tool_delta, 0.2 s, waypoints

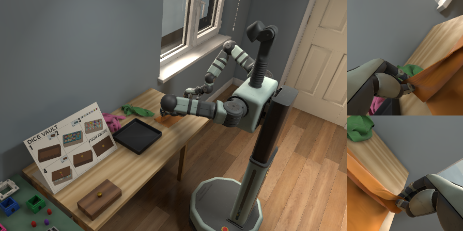R 174 1120 1613, -22 97 13, -78 -26 57, 0, tips 14 36 103, 17 48 105, 3 46 105, -11 43 102. L 21 1123 1431, -27 93 25, 67 37 -64, 0, tips 13 -35 105, 21 -42 105, 2 -37 105, -9 -36 47. Base. Camera 1194, 5 62 79, 100 -8 0

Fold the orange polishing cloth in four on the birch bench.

R499515487t501511495i500490496m500496498r500500500 L499484489500500500500t501485494i496510496m502506496r500500500
